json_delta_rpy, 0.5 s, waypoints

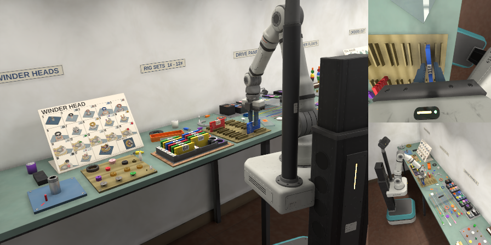R 419 10 48, 0 0 -100, -93 -38 0, 21. Base. Camera -875 728 509, 93 -25 -28, -29 -95 -8

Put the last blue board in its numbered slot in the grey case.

{"arm": {"position": {"x": 0.2, "y": 0.0, "z": 0.2}, "rotation": {"roll": 0.1, "pitch": -0.2, "yaw": -0.1}, "grip": 0.00}}
